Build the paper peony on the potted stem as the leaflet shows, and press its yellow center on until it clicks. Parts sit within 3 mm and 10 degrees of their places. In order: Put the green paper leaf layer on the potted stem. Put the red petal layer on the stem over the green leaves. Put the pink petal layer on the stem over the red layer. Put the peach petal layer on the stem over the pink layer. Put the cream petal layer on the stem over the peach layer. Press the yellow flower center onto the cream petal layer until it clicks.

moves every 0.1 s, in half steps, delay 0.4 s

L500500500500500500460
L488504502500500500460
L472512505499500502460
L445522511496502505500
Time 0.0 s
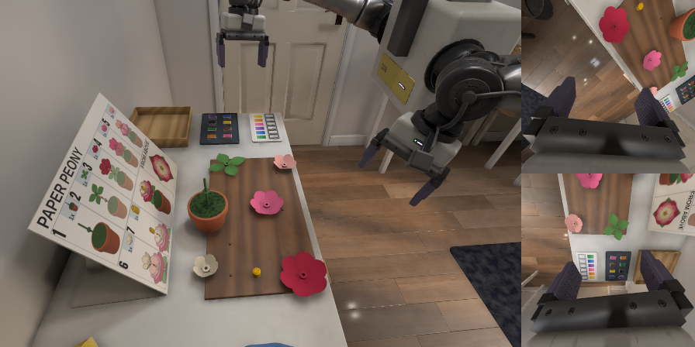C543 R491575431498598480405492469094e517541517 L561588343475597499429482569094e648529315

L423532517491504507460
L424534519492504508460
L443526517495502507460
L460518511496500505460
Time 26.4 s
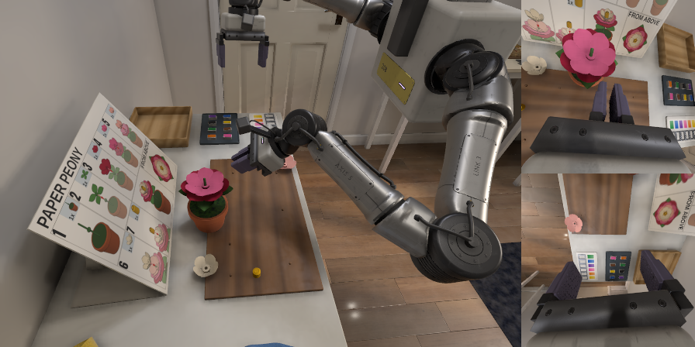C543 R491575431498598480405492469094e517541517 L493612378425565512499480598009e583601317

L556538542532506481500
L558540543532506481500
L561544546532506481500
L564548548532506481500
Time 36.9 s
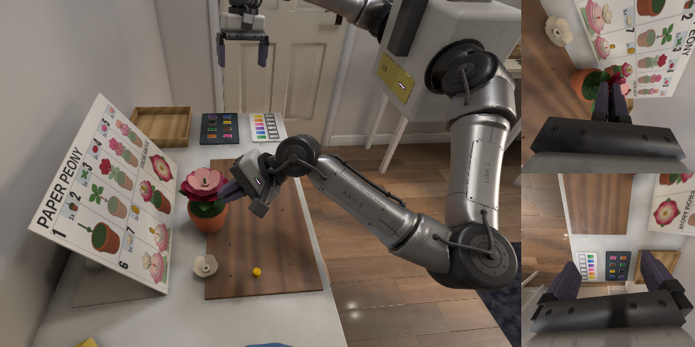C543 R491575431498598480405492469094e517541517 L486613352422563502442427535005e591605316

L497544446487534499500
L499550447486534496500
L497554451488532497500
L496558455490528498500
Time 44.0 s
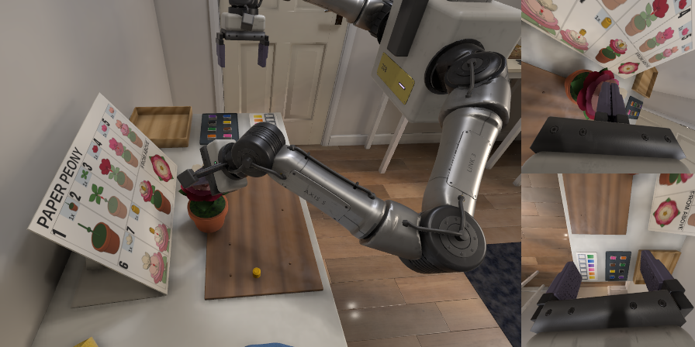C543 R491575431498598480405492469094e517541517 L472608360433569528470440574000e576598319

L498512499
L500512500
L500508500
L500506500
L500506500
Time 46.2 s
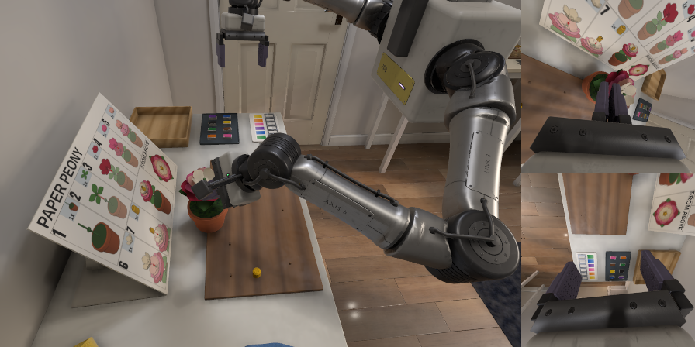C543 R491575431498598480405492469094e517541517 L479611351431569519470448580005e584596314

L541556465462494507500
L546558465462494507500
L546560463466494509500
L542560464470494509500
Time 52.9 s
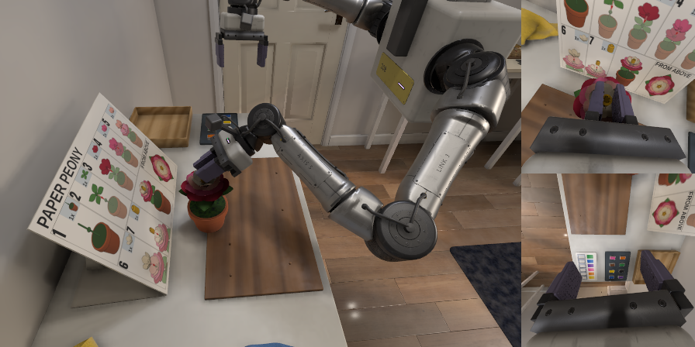C543 R491575431498598480405492469094e517541517 L471611367421554471464499593017e567607329

L498496499
hold
hold
L501496498
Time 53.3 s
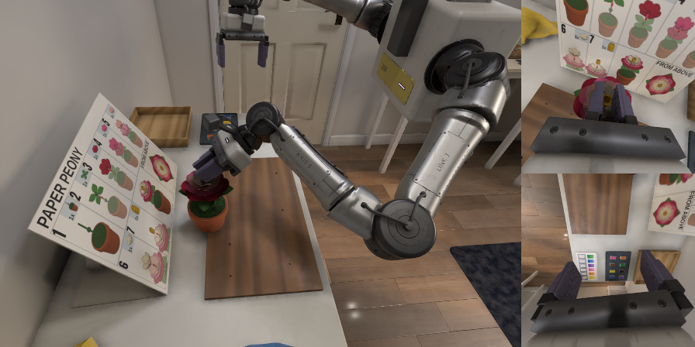C543 R491575431498598480405492469094e517541517 L471611367422556471464500593017e566606330

hold
L498500499
hold
L500500500
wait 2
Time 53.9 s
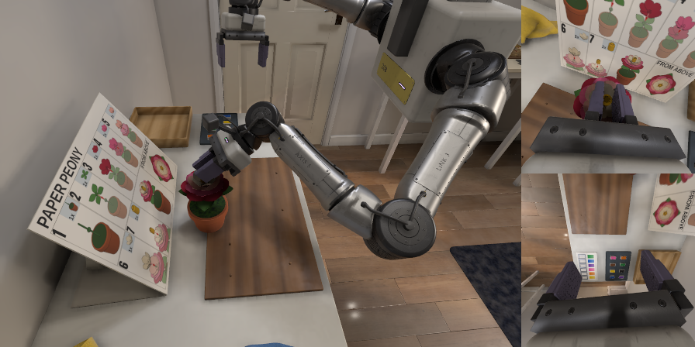C543 R491575431498598480405492469094e517541517 L471611367423556471464500593017e566606330

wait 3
L500500500500500500510
L498500499500500500506
hold
L500500500
hold
hold
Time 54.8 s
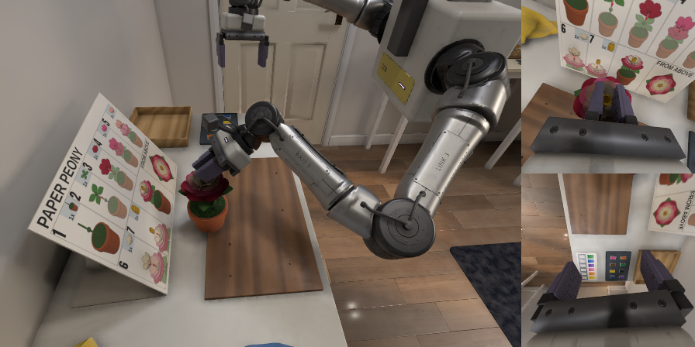C543 R491575431498598480405492469094e517541517 L471611367423556471464500593017e566606330

hold
L502490501
L504474500500500500537
L514456504
L528440510
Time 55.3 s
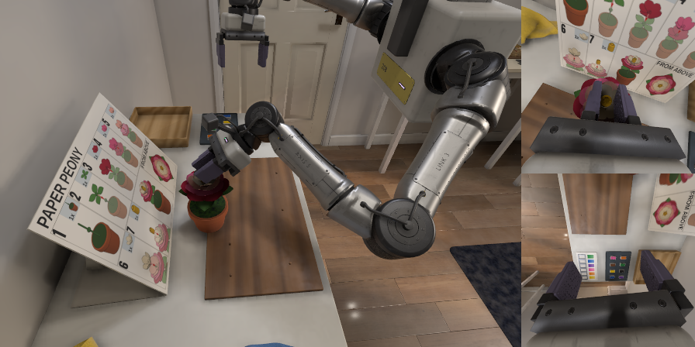C543 R491575431498598480405492469094e517541517 L470611367423556471464500593023e566606330

L545436517
L560440522
L564452523
L558464521
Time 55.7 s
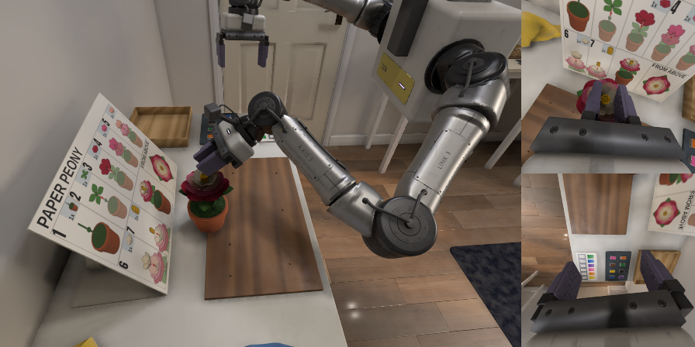C543 R491575431498598480405492469094e517541517 L473604368423556471464500593023e565604329

L543476516
L526486509
L514492504
L506498502
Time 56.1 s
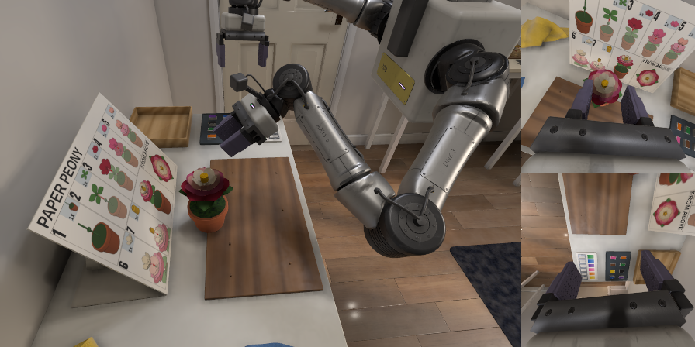C543 R491575431498598480405492469094e517541517 L485592373422556471464500593051e565600327

hold
hold
L500500500
hold
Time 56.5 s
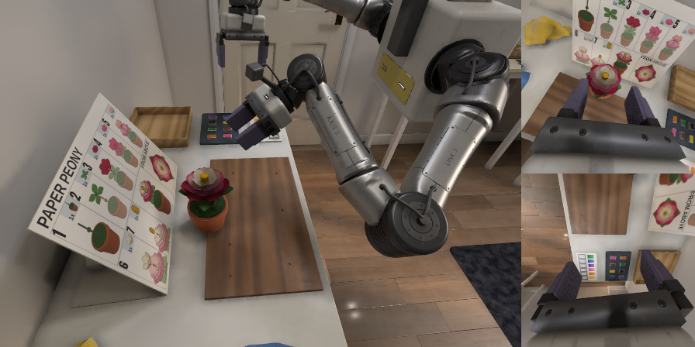C543 R491575431498598480405492469094e517541517 L491589375423556471464500593060e565598326

hold
hold
hold
hold
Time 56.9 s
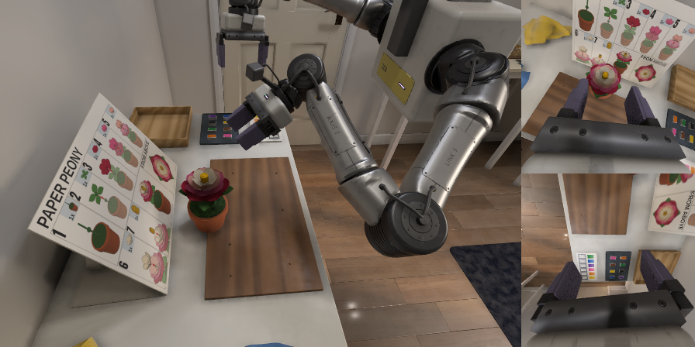C543 R491575431498598480405492469094e517541517 L491589375423556471464500593060e565598326

hold
hold
hold
hold
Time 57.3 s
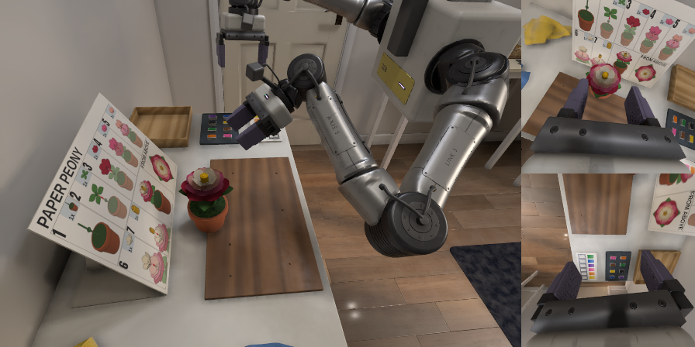C543 R491575431498598480405492469094e517541517 L491589375423556471464500593060e565598326

done
